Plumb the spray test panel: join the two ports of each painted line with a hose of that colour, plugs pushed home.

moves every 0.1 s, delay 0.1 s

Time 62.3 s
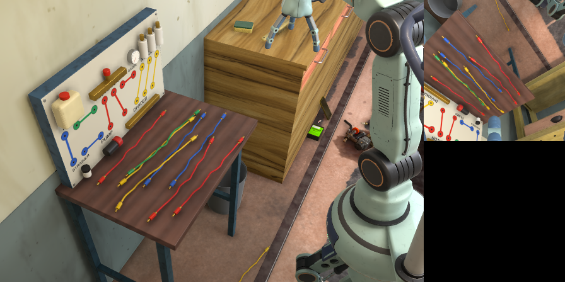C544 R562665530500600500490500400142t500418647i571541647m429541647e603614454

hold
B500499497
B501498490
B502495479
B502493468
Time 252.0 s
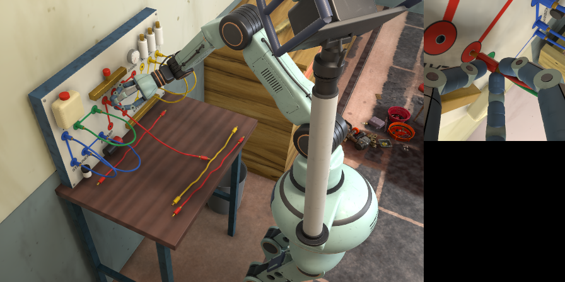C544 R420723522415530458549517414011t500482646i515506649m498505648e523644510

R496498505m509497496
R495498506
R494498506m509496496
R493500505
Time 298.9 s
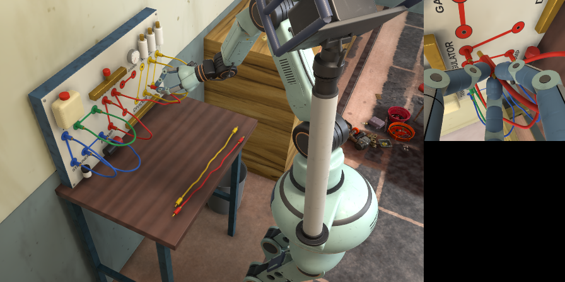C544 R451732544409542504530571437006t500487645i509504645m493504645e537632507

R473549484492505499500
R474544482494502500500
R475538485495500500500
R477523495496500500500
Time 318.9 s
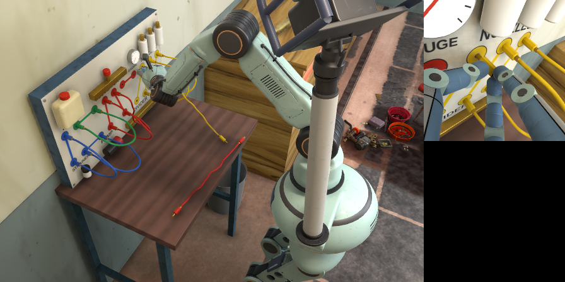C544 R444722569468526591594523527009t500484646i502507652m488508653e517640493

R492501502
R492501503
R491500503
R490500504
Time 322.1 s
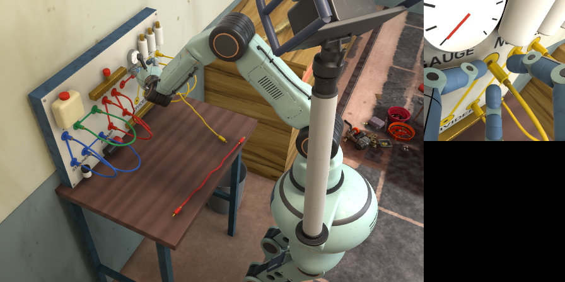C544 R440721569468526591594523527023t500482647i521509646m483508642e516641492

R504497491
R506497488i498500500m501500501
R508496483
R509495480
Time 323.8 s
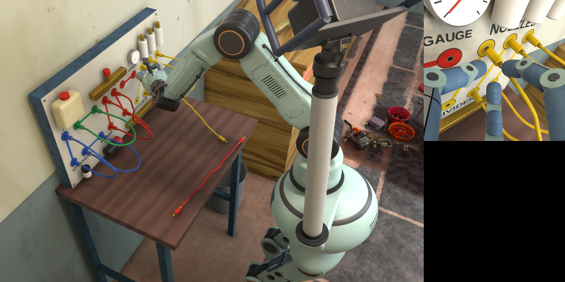C544 R444722565463524590592525531020t500482647i515509646m484509646e518639491

R498507515
R500505511
R501502508500499500500
R501502505
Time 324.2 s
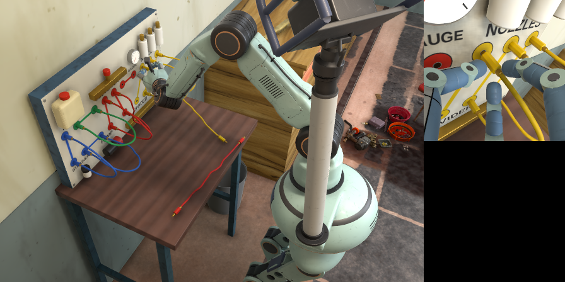C544 R443724570462523589591526532020t500482647i515509646m484509646e517641494

R500501502
hold
R500500500
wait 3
Ri491494497m510495497
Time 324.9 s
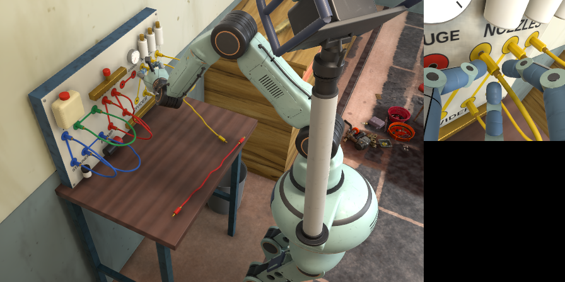C544 R443724571461523589591526533020t500482647i515509646m484509646e517641495

hold
Ri491495497m510495497
Ri490495496m509495496
hold
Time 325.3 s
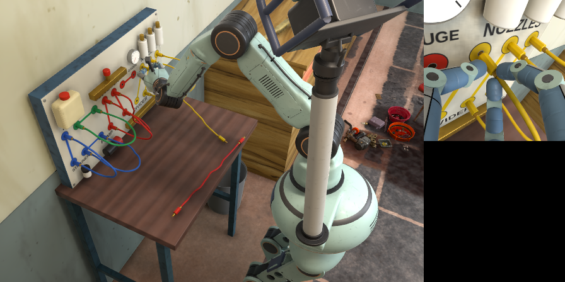C544 R443724571461523589591526533010t500482647i510505645m491505645e517641495

hold
hold
hold
hold
R498499500
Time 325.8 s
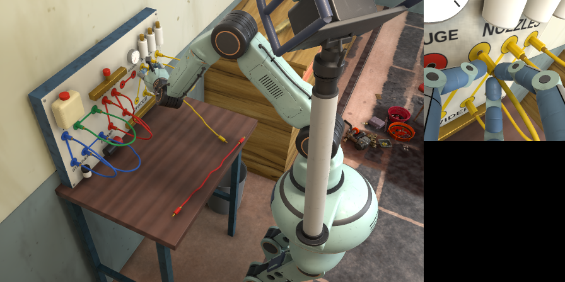C544 R444724571461523589591526533009t500482647i509504645m491504645e517641495

R497498500
R495497500
R494497501
R492498502i491496495
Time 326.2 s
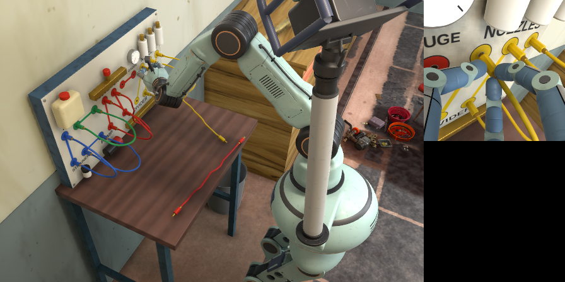C544 R443724571462523589591526532009t500482647i508505645m491505645e517641494

R491499503i488494493
R491500503m511494494
R490500504m511493494
R490500505
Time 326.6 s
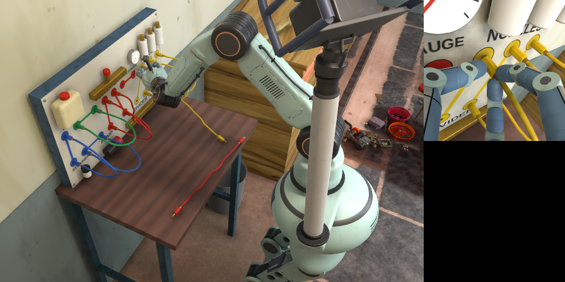C544 R442723571462523590591526532010t500482647i508507645m491506645e516642494

hold
hold
hold
hold
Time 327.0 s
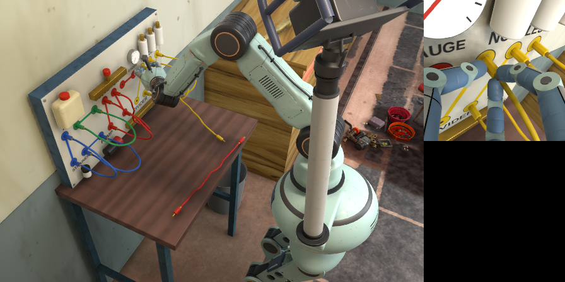C544 R441723571462523590591526532010t500482647i508507645m491506645e516642495

hold
Ri509502502m492503502
R494500502i510503502m491503502
R497501502i511502502m490503502
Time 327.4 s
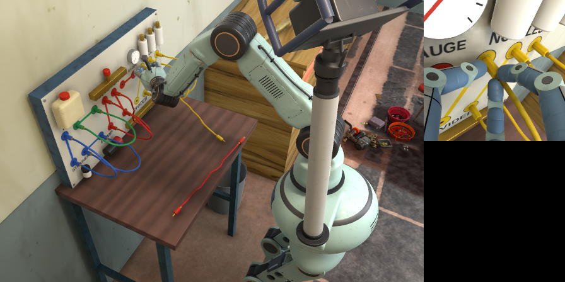C544 R440723571461523589591526533017t500482647i513508646m487509646e516642495

R502501500i508502501m493502501
R506499497i501500500m499500500
R506498496i497500500m502499500
R504499494m503499500
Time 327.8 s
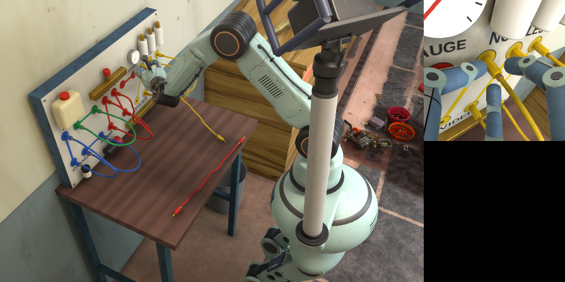C544 R442723570461523589591526533022t500482647i517509647m483509647e517641494

R503498492
R504497489
R505496487
R508496484
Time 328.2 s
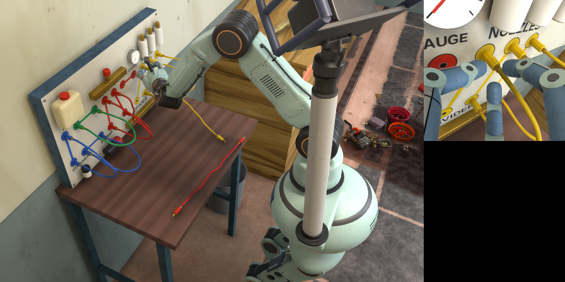C544 R444722566461523589591526533021t500482647i516509647m484509647e518639492

R513496480500502501500
R519494477500510507500
R524494477500518514500
R526496481500522517500
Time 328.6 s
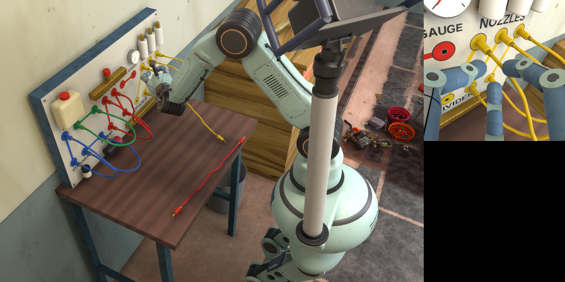C544 R452719557471520594591536521020t500482647i516509647m484509647e519636486

R525498486500524518500
R524500491500525519500
R523503493500525519500
R523504494501526519500
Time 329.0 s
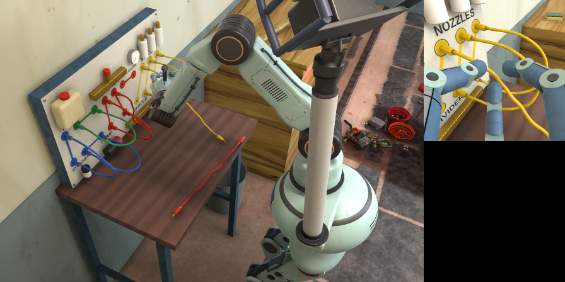C544 R463719553500516599580560490020t500482647i516509647m484509647e515639483

R522505495501526518500
R521505495500525518500
R522505496500525519500
R521505496501525518500
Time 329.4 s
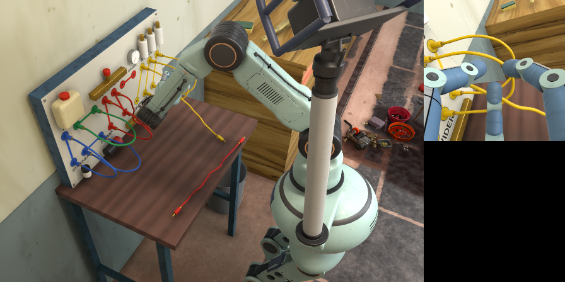C544 R474721551531521593552578465020t500482647i515509647m484509647e511643483

R521506496501525518500
R520506495501524518500
R519505496501524517500
R518507496501525517500
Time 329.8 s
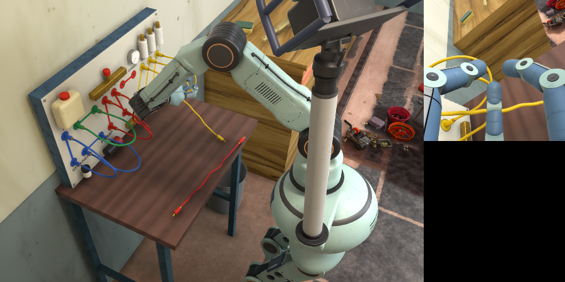C544 R484724548556531577514588454020t500482647i515509647m484509647e510645486

R517509496501525517500
R515510496501525517500
R514511496502526516500
R513512497502526516500
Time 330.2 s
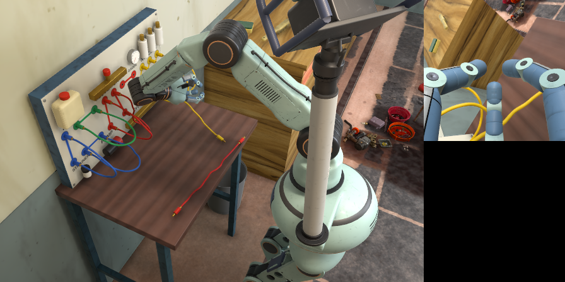C544 R491729546571546553474587458020t500482647i515509647m484509647e511646492

R512513497502525516500
R512513497502526516500
R511513497501526515500
R510513497501526515500
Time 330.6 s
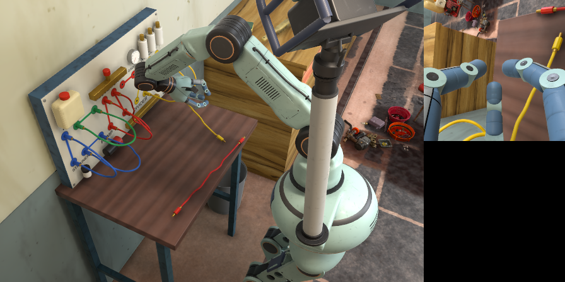C544 R497736543573565523439576480020t500482647i515509647m484509647e514645498

R509513497502526515500
R508513498502526515500
R508514498501526515500
R507515498501527515500
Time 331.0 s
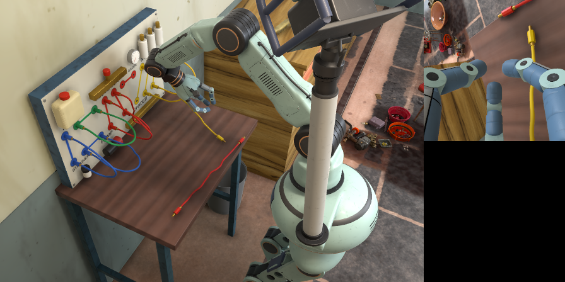C544 R500742542561579498421561511020t500482647i515509647m484509647e520643504

R506516498502527515500
R506520499502526514500
R505525499501524513500
R503528499501517509500
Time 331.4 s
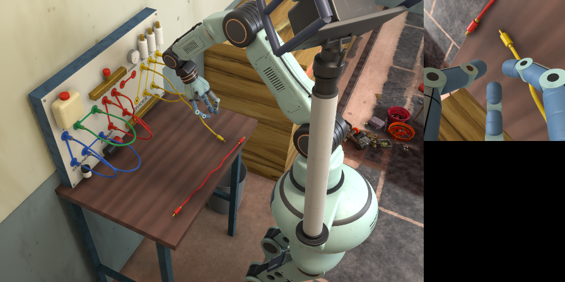C544 R502752540540590480421544542020t500482647i515509647m484509647e526640509

R502528500500509505500
R501522500
R500513500500499500500
hold
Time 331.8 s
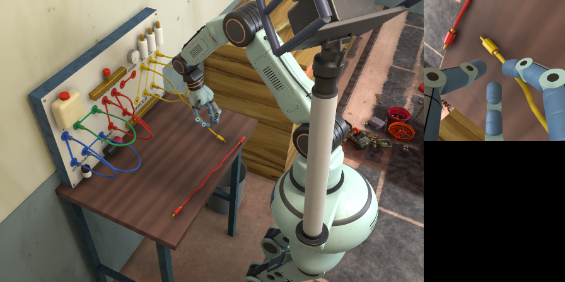C544 R502760540537590479422543545020t500482647i515509647m484509647e525643512

hold
hold
R502503498
R504507497
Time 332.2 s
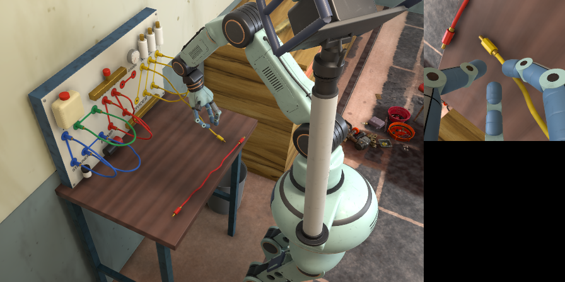C544 R502761540537590479421543545020t500482647i515509647m484509647e525643512

R508511495
R511514494500501500500
R511515493
R510516494
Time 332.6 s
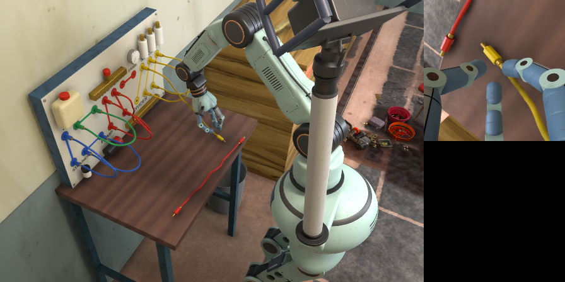C544 R507767537537590479422543546020t500482647i515509647m484509647e525644513

R506514497
R502511499
R500508500
R499505500
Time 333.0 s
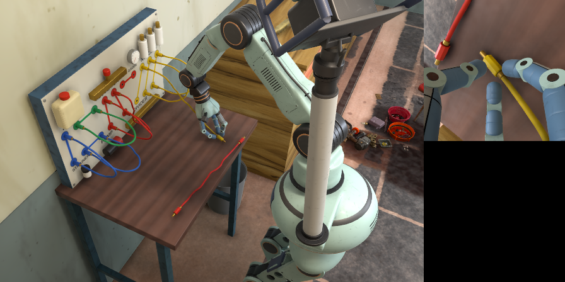C544 R508771537537590479422543545020t500482647i515509647m484509647e524646514

R499502500
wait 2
Rt500503500i494496500m506496500
Ri490494496m510494496
Rt500502500i489493495m511494495
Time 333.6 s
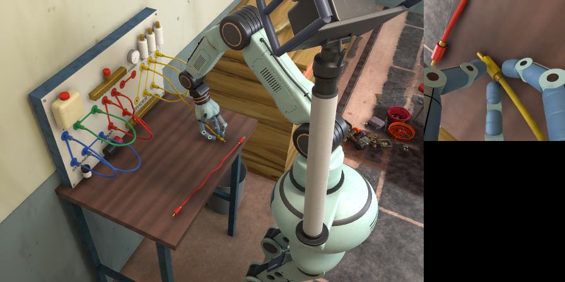C544 R507772537537590479422543546012t500484647i511507647m489506647e523647514

Ri489493494m512494494
Rt500501500i488494494m512495494
Rt500502499i488495493m513496493
Rt500504499
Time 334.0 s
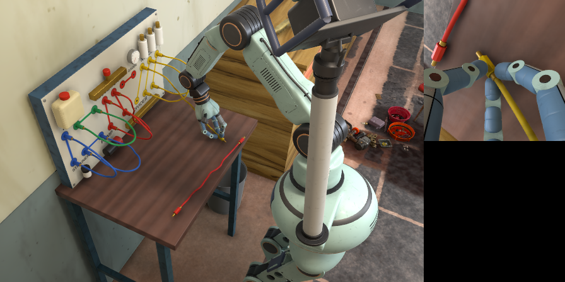C544 R507772537537590479422543546008t500483647i509503645m491503645e523647514

Rt500505498i489496494m512497494
Rt500507498
Rt500508497
hold
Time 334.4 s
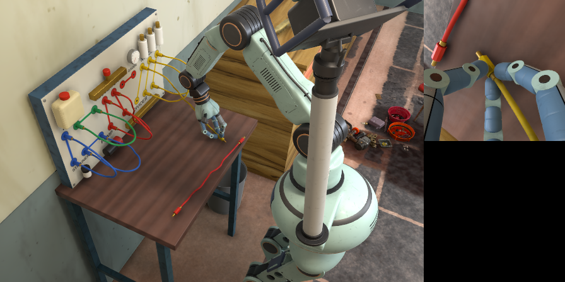C544 R507772537537590479422543546008t500484647i509504645m491504645e523647514

hold
R500498500
R500494500500501500500
R500488500
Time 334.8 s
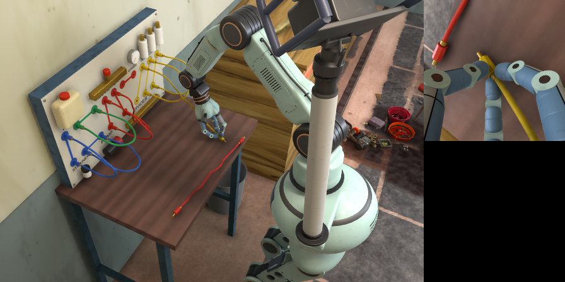C544 R507771537537590479422543546007t500485647i509504645m491504646e524646514

R499482501500498499500
R496473502502490495500
R491465503504483490500
R489464503505478487500
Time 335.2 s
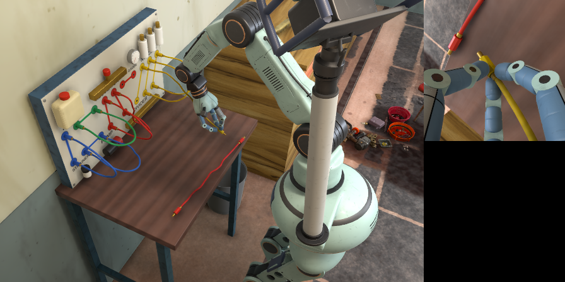C544 R506759538545588487420547537007t500485647i509504645m491504646e524642508

R487465504505476485500
R487467505505475484500
R486468505505475484500
R486469504505475485500
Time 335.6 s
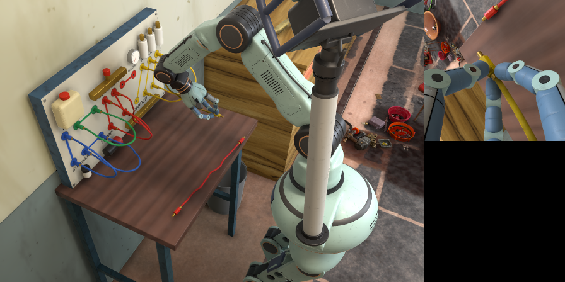C544 R501744541564576514423563511007t500485647i509504645m491504646e520641500

R486469504506475484500
R485470504506475484500
R484471503506476484500
R483473502505476484500
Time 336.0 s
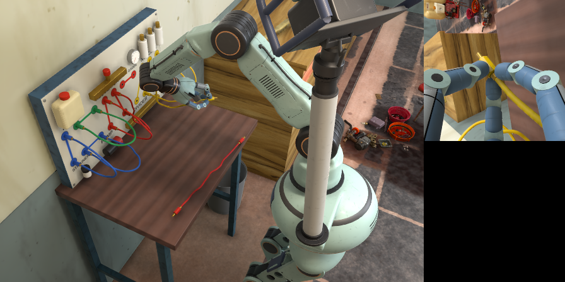C544 R493729543568556548442580489007t500485647i509504645m491504646e516641492

R482474501505476483500
R481476499505476484500
R480478497505476484500
R479481496504476483500
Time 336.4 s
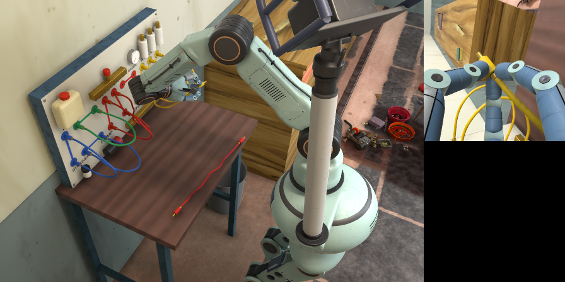C544 R486719544558538572465591480007t500485647i509504645m491504646e515640485

R478485494504476483500
R477489493504476483500
R477493492503476483500
R477498492502476483500
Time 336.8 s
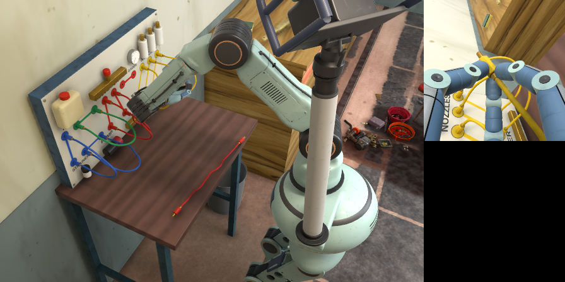C544 R475713541536521591498598478007t500485647i509504645m491504646e514639479

R476502492502476483500
R476506493502476483500
R476510495502476482500
R476514497501477482500
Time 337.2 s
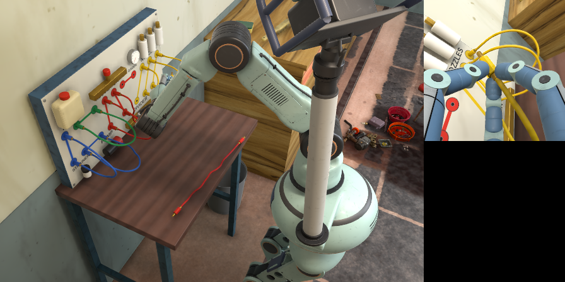C544 R462716538502512599534593488007t500485647i509504645m491504646e513639475

R476518498500477482500
R478521501500477482500
R479525504500477482500
R482531507500477482500
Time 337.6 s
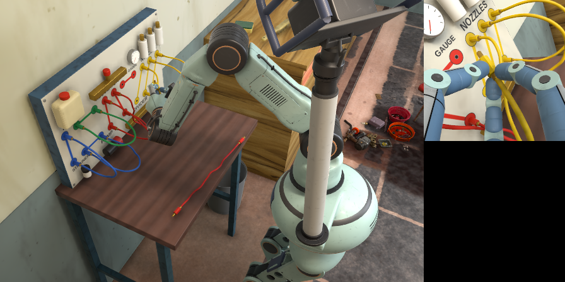C544 R453725538476514596557582502007t500485647i509504645m491504646e512641477

R484538512499477481500
R489544518498478481500
R495547525498479482500
R501544531497483484500
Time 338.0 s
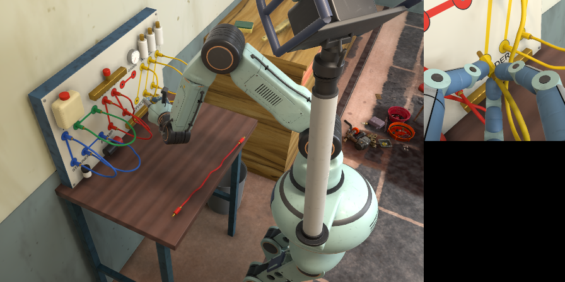C544 R447746546450527582575561525007t500485647i509504645m491504646e509647487

R503537533497487487500
R494521526498492493500
R485506517
R485500508
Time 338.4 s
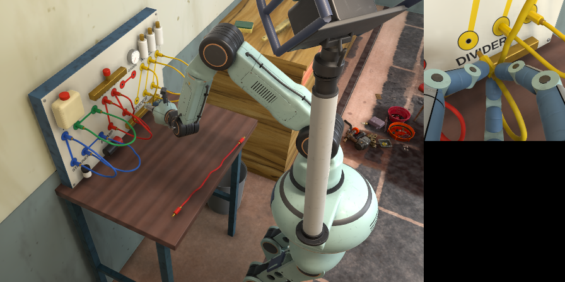C544 R444753555445534577577555531007t500485647i509504645m491504646e508652496

R491499503
hold
R499499501
hold
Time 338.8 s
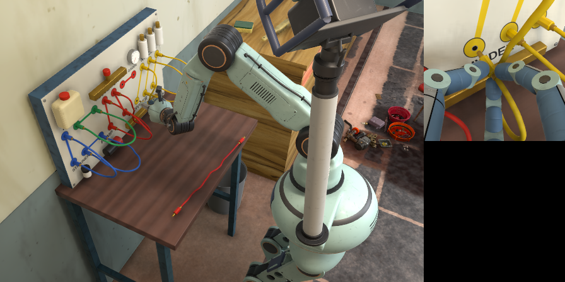C544 R442753556445534577577555531007t500485647i509504645m491504646e508652496

hold
R498501501
R496502502
R495503503
R494502503
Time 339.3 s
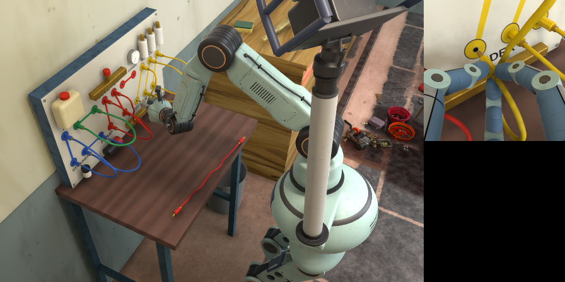C544 R440754557445534577577555531007t500485647i509504645m491504646e507653497

R494501503
R495500503
R496499502
R497499502
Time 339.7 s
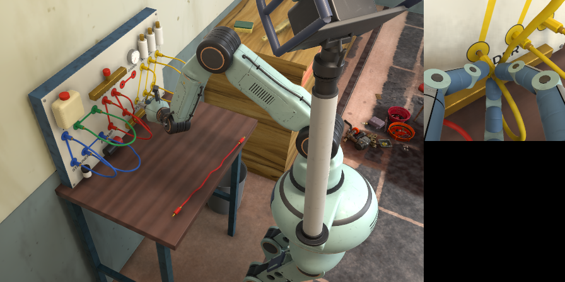C544 R438754558445534577577555531007t500485647i509504645m491504646e507654497

hold
R498500501
hold
hold
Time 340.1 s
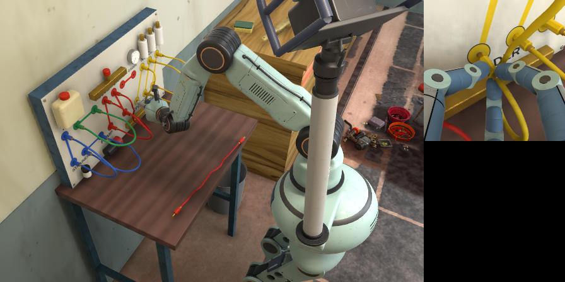C544 R438754558445534577577555531007t500485647i509505645m491505646e507654497

R497499501
R495498501
R493497502
R492497502t500498500
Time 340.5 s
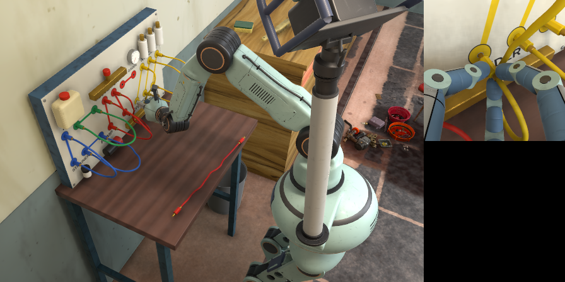C544 R437754558446534577578555531007t500486647i509505645m491505646e507654497

R492498503t500496500
R491498503t500495501
R490498504t500497500
R489499505t500501500
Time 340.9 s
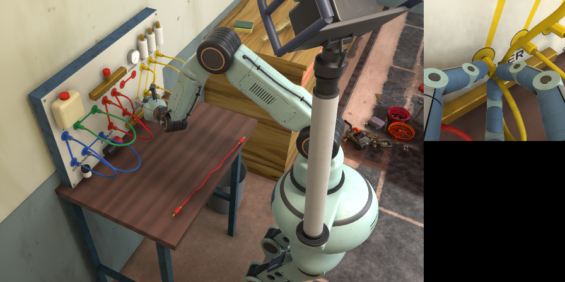C544 R436753558446534577578555530010t500482647i509506645m491506645e507655497

R489499506
R489499506
hold
hold
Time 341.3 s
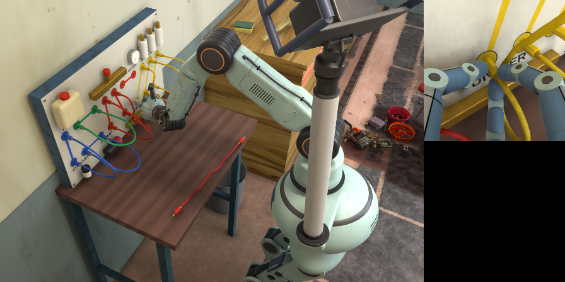C544 R435753559446534577578555530011t500484647i509508645m491508645e506655497

Rt500499500i507501501m493501501
R493499503i508502501m491502501
R495500503i509501502m491501502
R500501501t500499500i507500502m492499502
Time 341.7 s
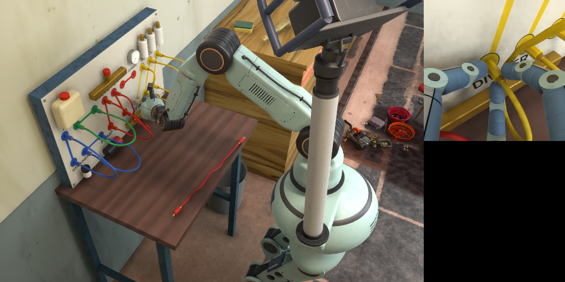C544 R433753559446534577577555531020t500483647i515509646m484510646e506655497

R505501499i504500501m498499501
R506500497m501500500
R506499495m503500499
R505498494i500499500
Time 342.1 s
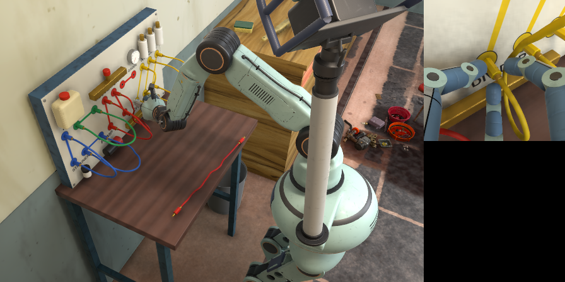C544 R436753558445534577577555531023t500482647i518510647m483509647e507654497

R505496492
R506495490i499499500
R508495488i499500500
R512494485i499500500
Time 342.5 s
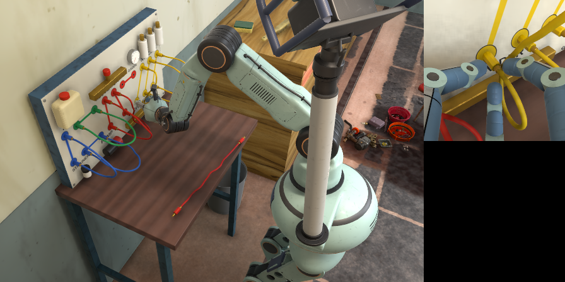C544 R438751554445534577577555531021t500482647i517509647m484509646e508651495

R520494482499504502500i498500500
R528496479497510505500
R536498478495517509500
R542500479493522512500
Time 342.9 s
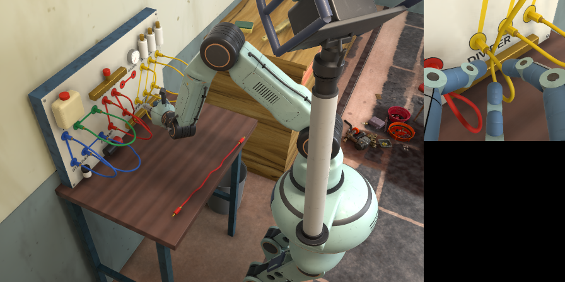C544 R450749546453533582576562518020t500482647i516509647m484509646e509647488

R544501482492525514500
R543503484492526514500
R542504484493526514500
R542503484493526514500
